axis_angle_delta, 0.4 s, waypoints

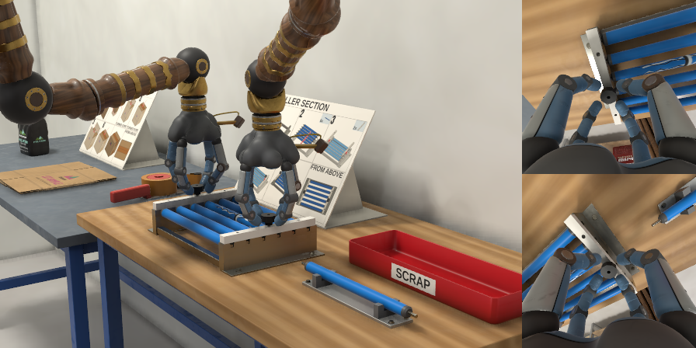R 593 1 101, 0 0 -100, -99 -14 0, 45, tips 0 -32 178, 32 0 178, 0 33 179, -32 0 178. L 591 315 102, 0 0 -100, 52 -85 0, 46, tips 0 32 178, 33 0 178, 0 -33 178, -32 0 178. Base. Camera -309 -1431 582, 51 83 -23, 85 -53 -2

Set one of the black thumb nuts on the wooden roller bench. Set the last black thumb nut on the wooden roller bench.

right position: 0.0 0.0 -0.1; rotation: 0.00 0.01 -1.00 44.1; gripper: 4.7; thumb: 0.0 -0.1 0.0; index: 0.0 0.0 0.0; middle: 0.0 0.0 0.0; ring: -0.1 0.0 0.1
left position: 0.0 0.0 -0.1; rotation: 0.00 0.00 -1.00 43.8; gripper: 4.8; thumb: 0.0 0.1 0.0; index: 0.1 0.0 0.0; middle: 0.0 -0.1 0.0; ring: -0.1 0.0 0.0
base: 0.1 0.0 0.0
